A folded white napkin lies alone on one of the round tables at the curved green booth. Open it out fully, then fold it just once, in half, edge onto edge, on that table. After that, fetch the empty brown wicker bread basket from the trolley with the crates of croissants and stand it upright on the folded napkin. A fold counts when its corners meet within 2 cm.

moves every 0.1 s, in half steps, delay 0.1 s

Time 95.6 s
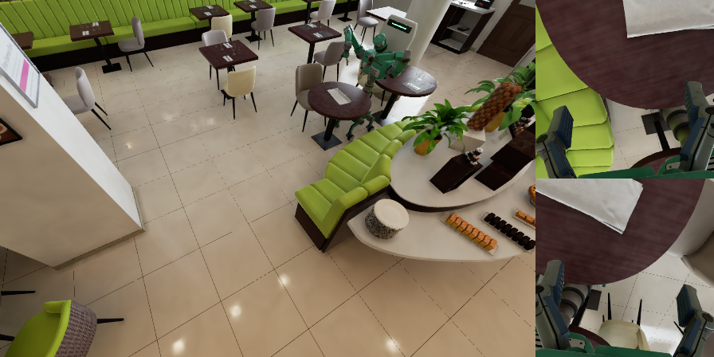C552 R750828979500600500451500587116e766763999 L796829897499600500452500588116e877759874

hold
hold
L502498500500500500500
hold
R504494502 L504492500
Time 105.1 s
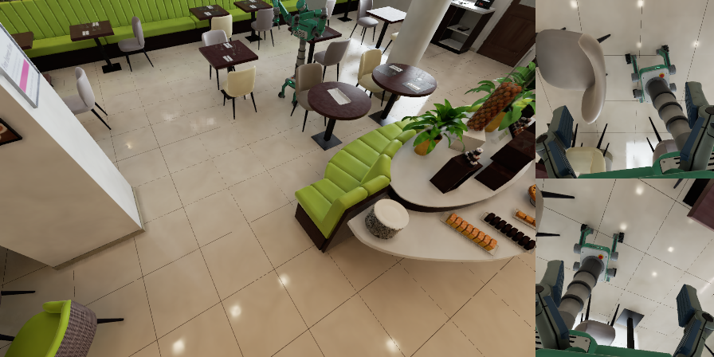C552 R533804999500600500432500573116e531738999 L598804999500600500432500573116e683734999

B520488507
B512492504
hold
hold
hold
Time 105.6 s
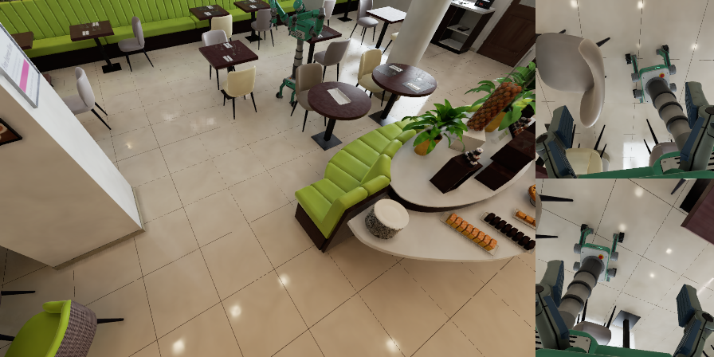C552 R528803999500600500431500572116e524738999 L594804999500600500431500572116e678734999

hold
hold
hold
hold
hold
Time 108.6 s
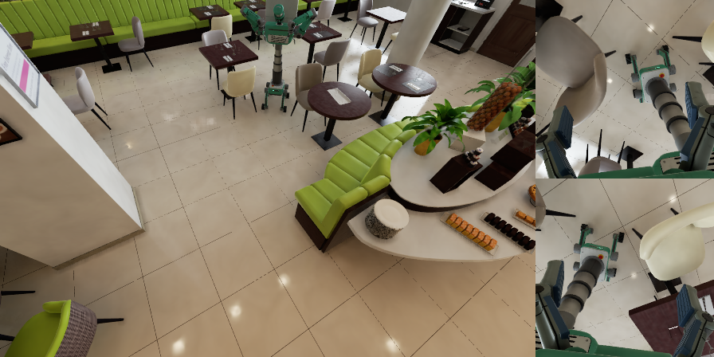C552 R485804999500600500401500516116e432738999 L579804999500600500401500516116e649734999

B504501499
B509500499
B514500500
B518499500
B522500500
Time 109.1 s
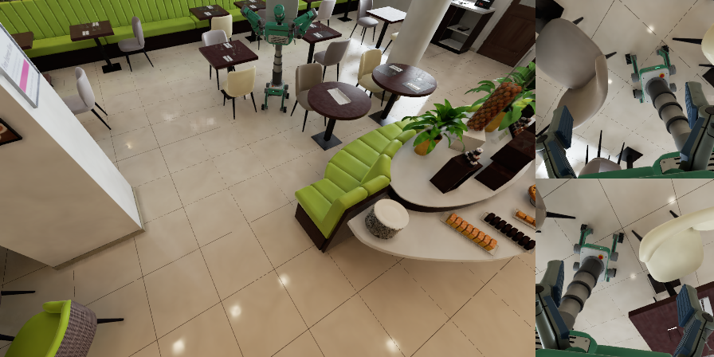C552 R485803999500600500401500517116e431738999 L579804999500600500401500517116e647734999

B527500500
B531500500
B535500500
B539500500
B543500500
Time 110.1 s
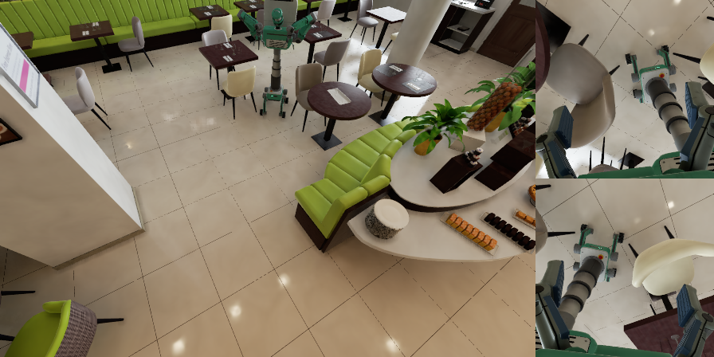C552 R478803999500600500401500517116e424738999 L572804999500600500401500517116e640734999

B562500500
B565500500
B568500500
B570500500
B572500500
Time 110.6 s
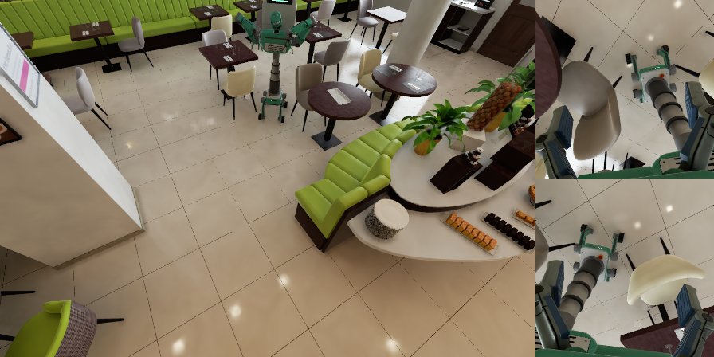C552 R472803987500600500401500517116e418738999 L566804971500600500401500517116e635734999

B574500500
B576500500
B577500500
B578500499
B579500499
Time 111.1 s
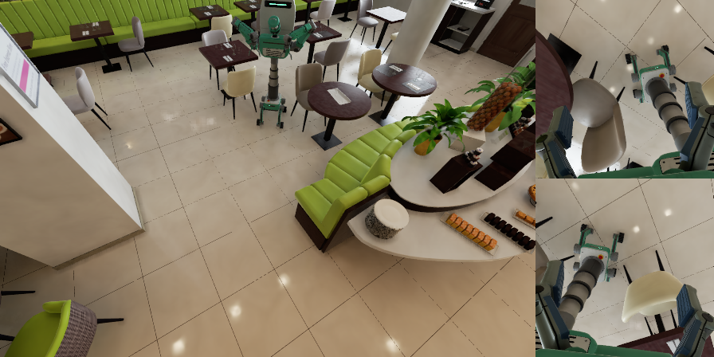C552 R466803948500600500401500517116e412738999 L560804932500600500401500517116e628734981

B580500500
B581500500
B581500500
B580500500
B580500500
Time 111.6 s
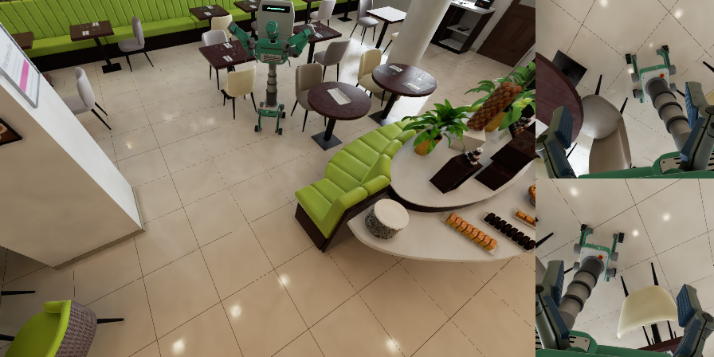C552 R459803907500600500401500517116e405738973 L553804891500600500401500517116e621734940

B580500500
B579500500
B578500500
B577500500
B576500500
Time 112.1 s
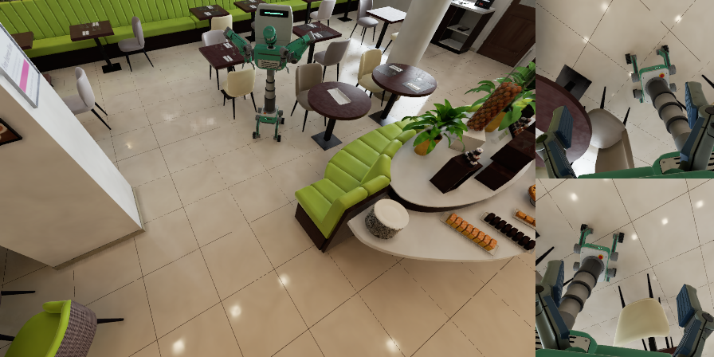C552 R452803867500600500401500517116e398738933 L546804851500600500401500517116e615734900

B574500500
B572500500
B570500500
B567500500
B565500500
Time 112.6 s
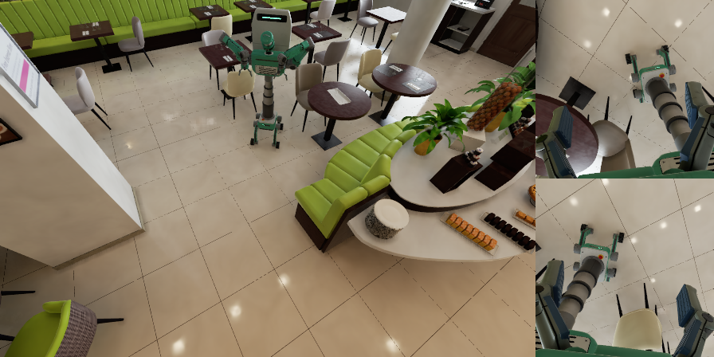C552 R446803831500600500401500517116e392738897 L540804815500600500401500517116e609734864

B563500500
B560500500
B557500500
B553500500
B550500500
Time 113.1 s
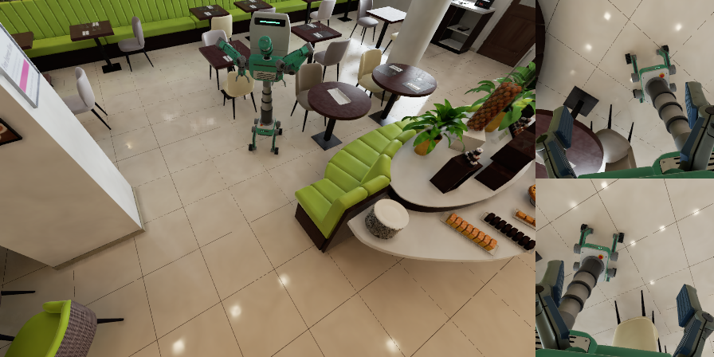C552 R441803801500600500401500517116e387738867 L535804785500600500401500517116e604734834

B547500500
B543500500
B539500500
B535500500
B532500500
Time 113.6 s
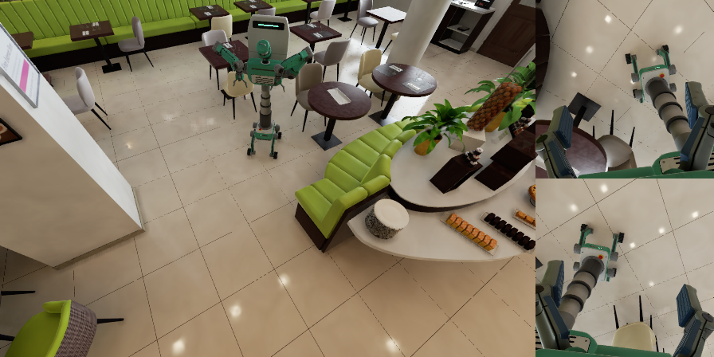C552 R437803780500600500401500517116e384738845 L531804764500600500401500517116e600734812

B527500499
B523500499
B518500500
B514500501
B510500500
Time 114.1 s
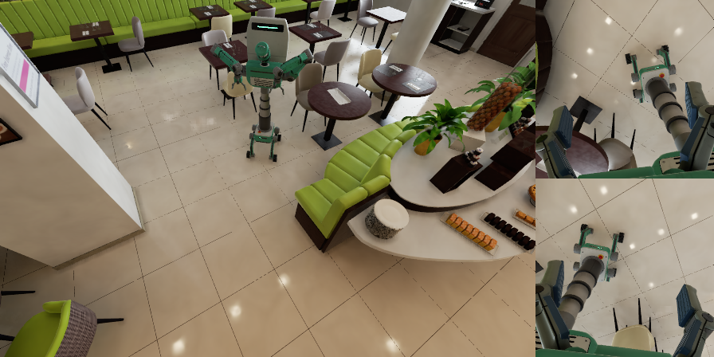C552 R435803769500600500401500517116e382738834 L529804753500600500401500517116e598734801

hold
B503500500
B503500500
B507500500
B511500500
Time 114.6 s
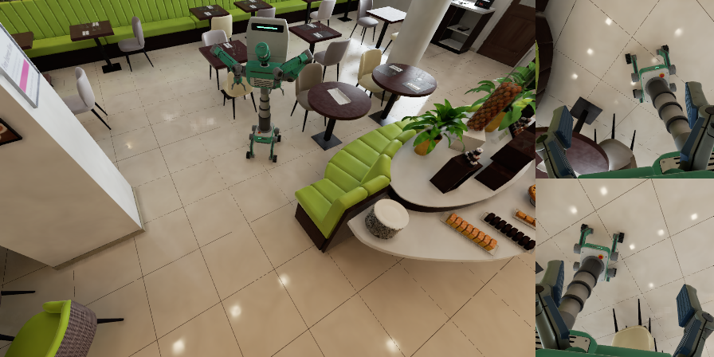C552 R435803767500600500401500517116e381738832 L529803751500600500401500517116e598734799

B515499500
B519499499
B523499499
B527500500
B530499500
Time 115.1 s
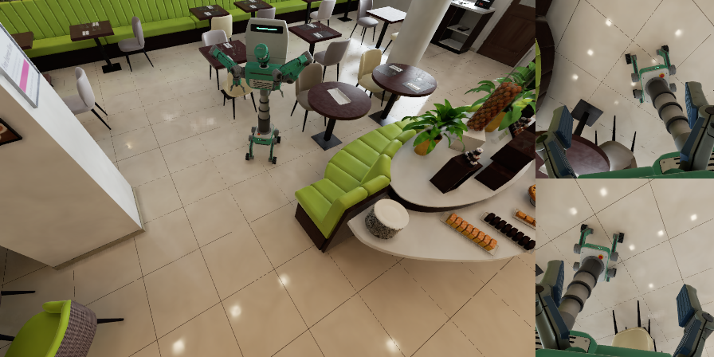C552 R433803757500600500401500517116e379738822 L527804740500600500401500517116e595734788

B534499499
B538499499
B541499499
B544499499
B548499499
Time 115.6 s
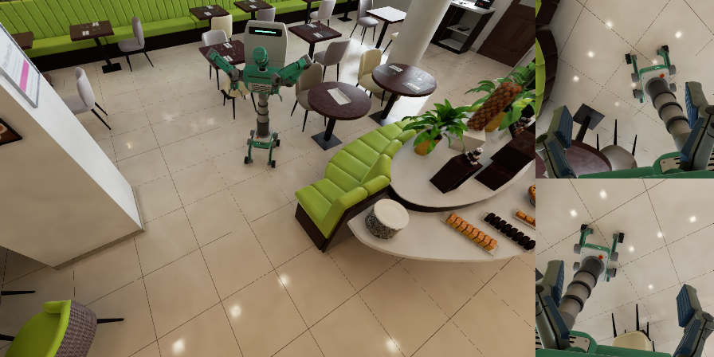C552 R429803737500600500402500517116e375738803 L523804721500600500402500517116e591734769

B551499499
B554499499
B557499499
B560498499
B562498499
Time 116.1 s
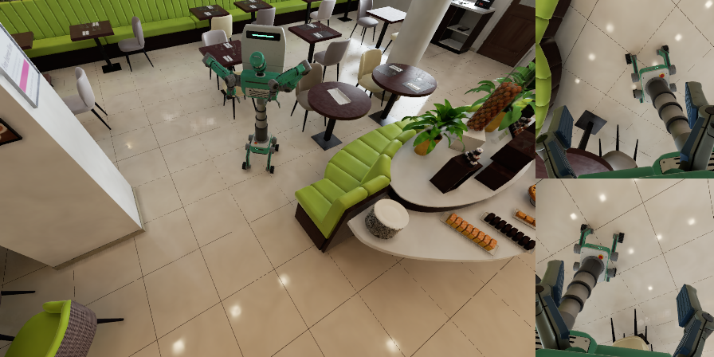C552 R423803710500600500402500518116e370738776 L517804693500600500402500518116e586734741

B565498499
B568499499
B570498499
B572498498
B573498498
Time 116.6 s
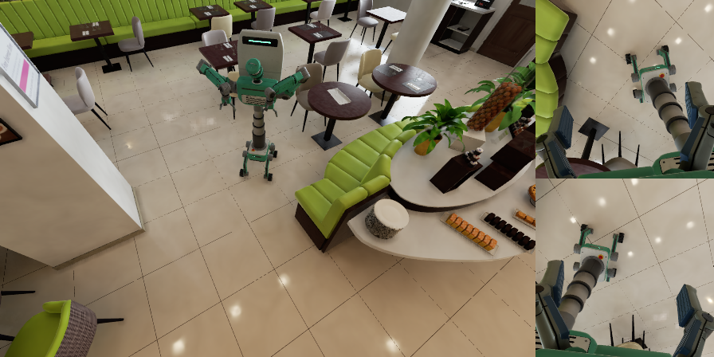C552 R415803676500600500402500518116e362738742 L509804659500600500402500518116e578734706

B575499498
B576498499
B578498499
B578498499
B579498498
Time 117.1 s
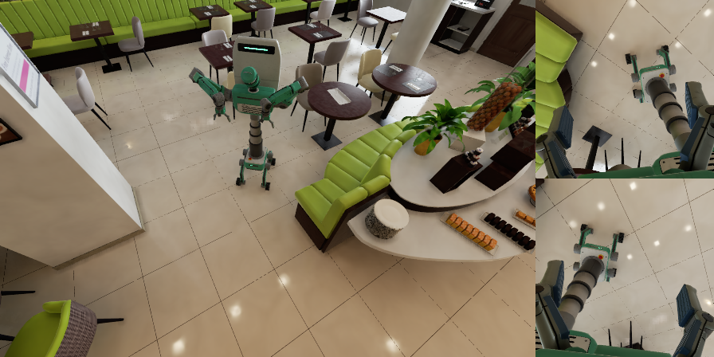C552 R407803638500600500402500519116e354738704 L501804620500600500402500519116e570734667

B580498498
B581498498
B581498499
B581498499
B581498498
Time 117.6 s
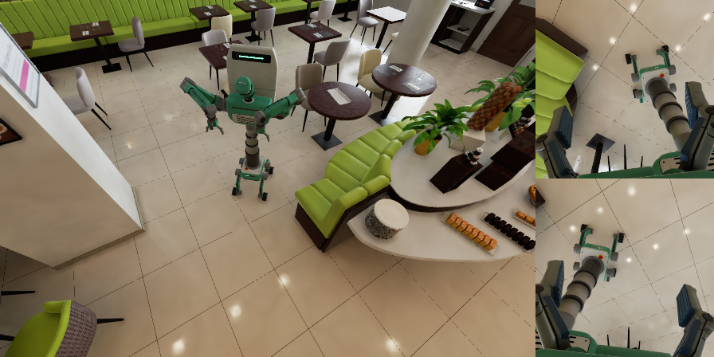C552 R398803598500600500402500519116e345738664 L491804579500600500402500519116e561734626

B581498498
B580498498
B579498499
B578498499
B577498499
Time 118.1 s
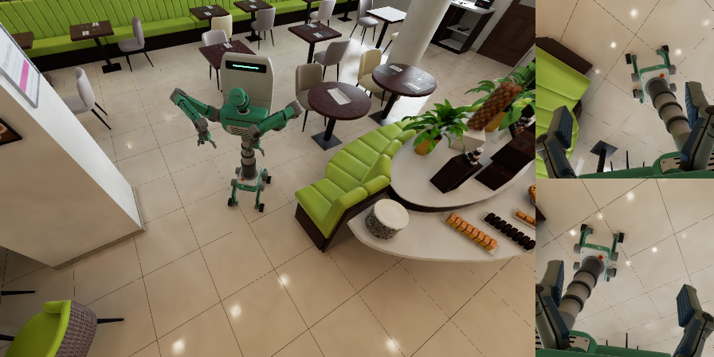C552 R388803558500600500402500520116e336738625 L482804539500600500402500520116e552734586

B576498498
B574498498
B573498498
B571498499
B569498499
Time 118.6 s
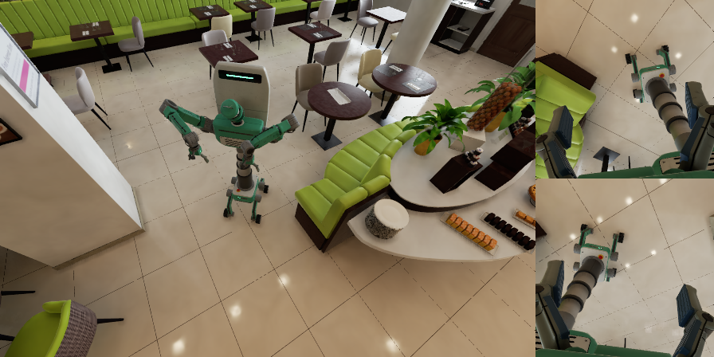C552 R379803521500600500402500520116e328738589 L472804502500600500402500520116e543734548

B567499499
B564499499
B561499499
B559498499
B557498498
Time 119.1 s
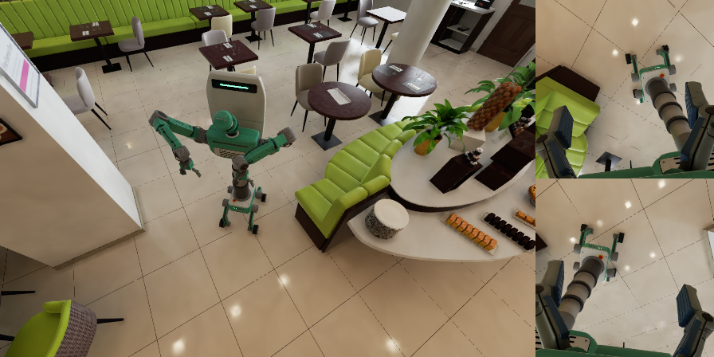C552 R372803490500600500402500521116e320738557 L465804470500600500402500521116e535734516

B553498499
B550499499
B547499499
B544499499
B540499499
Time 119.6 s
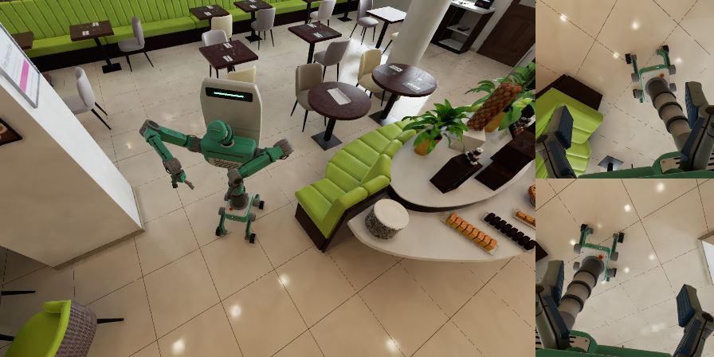C552 R365803465500600500402500521116e314738533 L458804445500600500402500521116e529734491

B536499499
B533499499
B530499500
B526500500
B521500500
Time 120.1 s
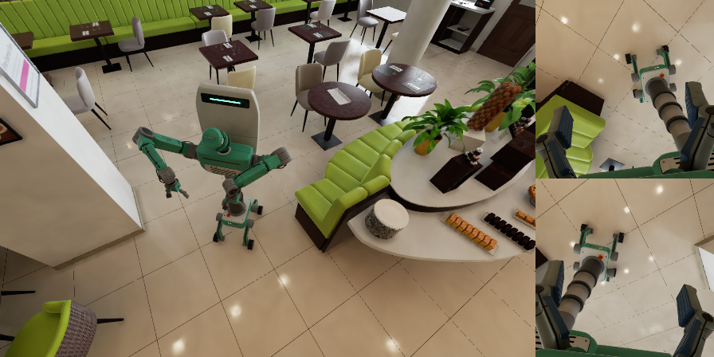C552 R361803449500600500402500521116e310738517 L454804429500600500402500521116e525734474

B517500499
B514499500
B510500500
B506500500
hold
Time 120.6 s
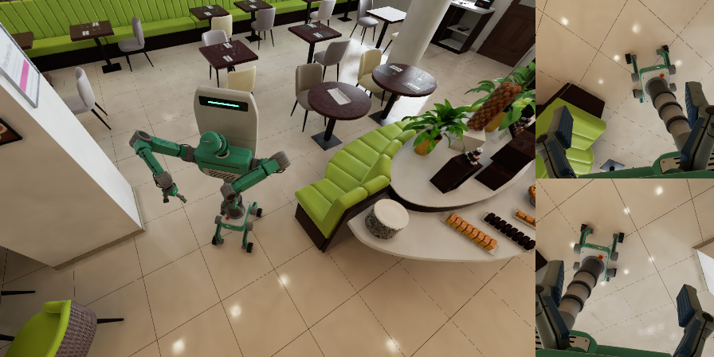C552 R359803443500600500402500521116e309738511 L453804422500600500402500521116e524734468

B503500500
B506500500
B510500500
B514500500
B518500500
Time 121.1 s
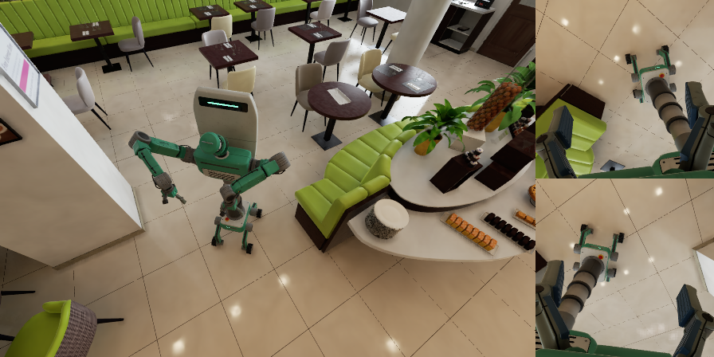C552 R359803439500600500402500521116e308738507 L452804419500600500402500521116e523734464

B522500500
B526500500
B530500500
B533500500
B537500500
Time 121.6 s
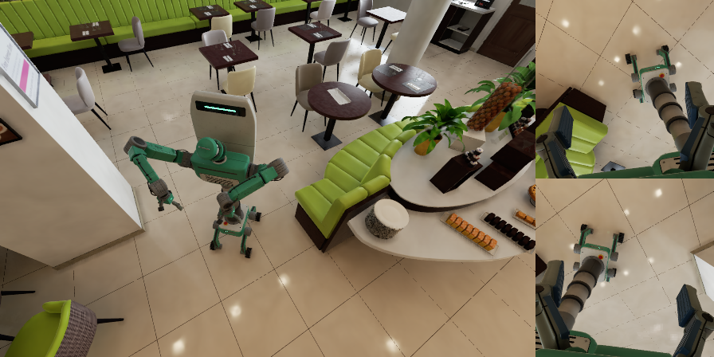C552 R356803426500600500402500521116e305738494 L449804406500600500402500521116e520734451

B540500500
B544500500
B547500500
B551500500
B553500500
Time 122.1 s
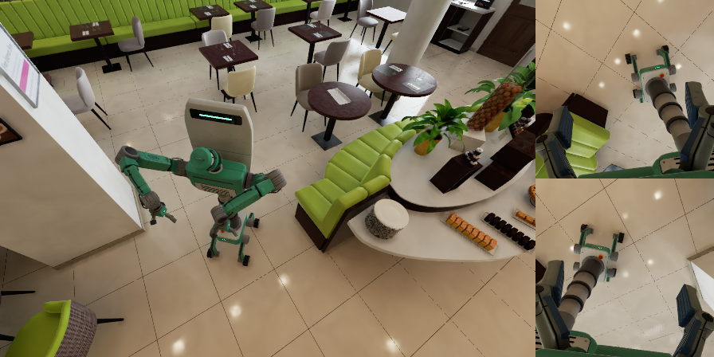C552 R351803403500600500402500521116e300738471 L444804383500600500402500521116e515734428

B556500500
B559500500
B562500500
B565500500
B567500500
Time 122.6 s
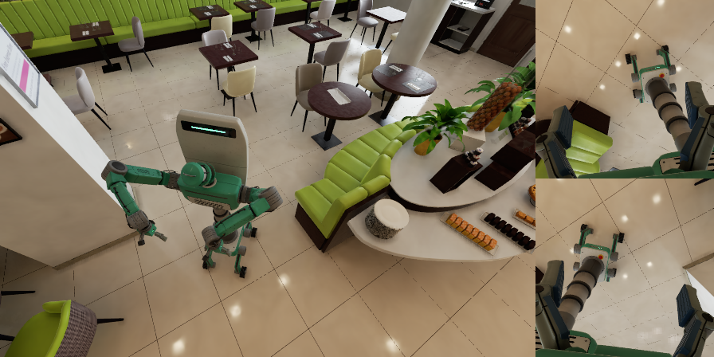C552 R345803374500600500402500521116e294738441 L438804353500600500402500521116e508734398

B569500500
B571500500
B573500500
B574500500
B576500500
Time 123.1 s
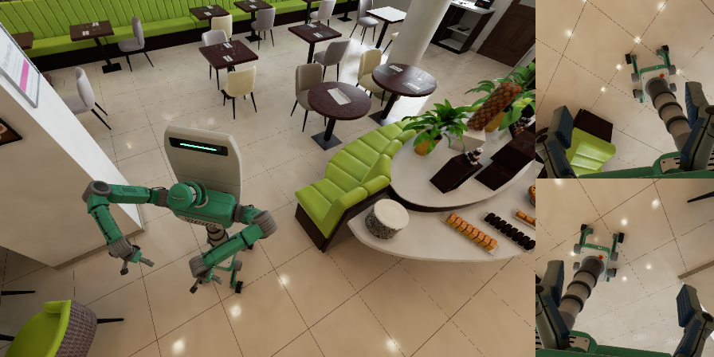C552 R337803338500600500402500521116e286738405 L430804317500600500402500521116e501734362

B578500500
B579499500
B579499500
B580500500
B580500500
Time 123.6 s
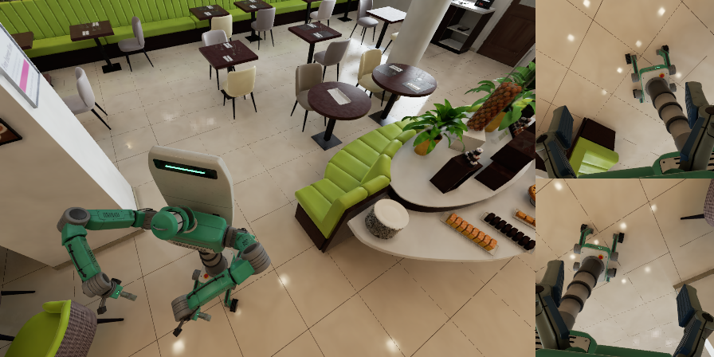C552 R328803298500600500402500521116e277738366 L421804278500600500402500521116e492734323

B580500500
B581500500
B582501500
B581500500
B580500500
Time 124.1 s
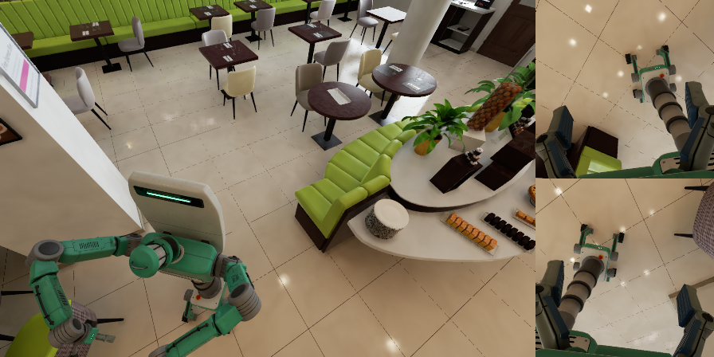C552 R319803257500600500402500521116e269738325 L412804237500600500402500521116e483734282

B579500500
B578500500
B578500500
B577500500
B575500500
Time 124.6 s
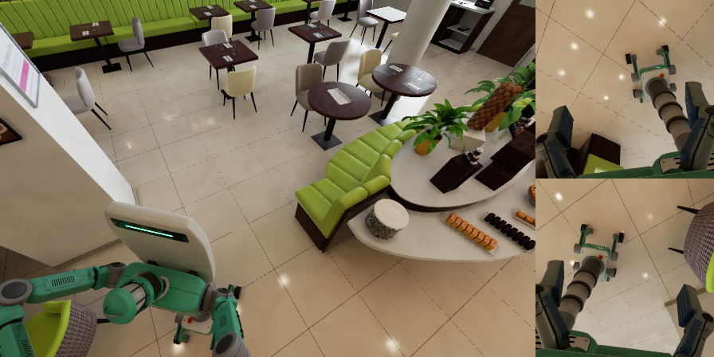C552 R311803218500600500402500521116e260738286 L404804197500600500402500521116e475734243

B573500500
B572500500
B570500500
B567500500
B565500500
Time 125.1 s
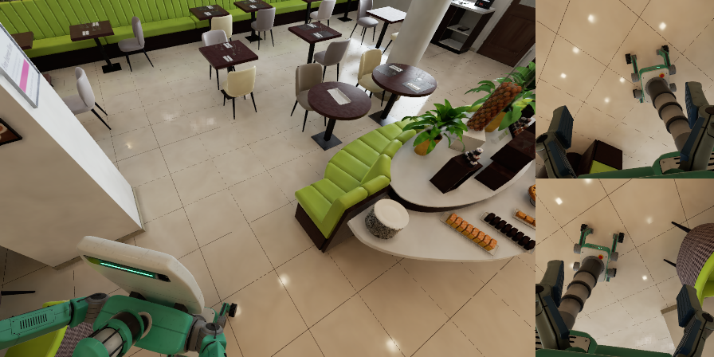C552 R303803182500600500402500521116e252738250 L396804162500600500402500521116e467734207

B563500500
B560500500
B557500500
B554500500
B552500500
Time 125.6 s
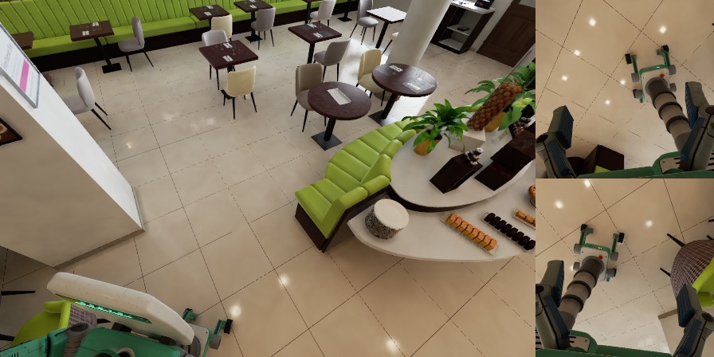C552 R297803152500600500402500521116e246738220 L390804132500600500402500521116e461734177

B548500500
B545500500
B541500500
B539500500
B534500500
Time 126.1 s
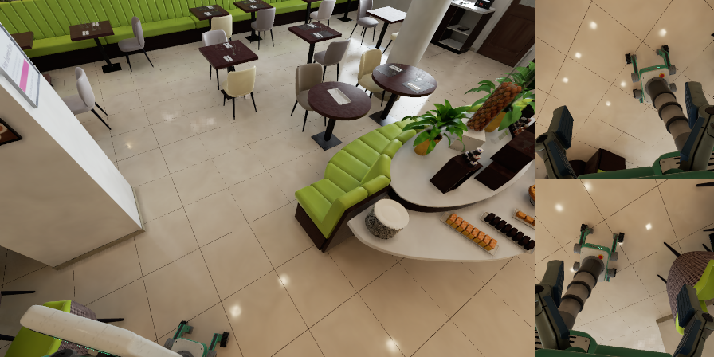C552 R292803130500600500402500521116e241738198 L385804110500600500402500521116e456734155

B531500500
B527500500
B524500500
B519500500
B515500500
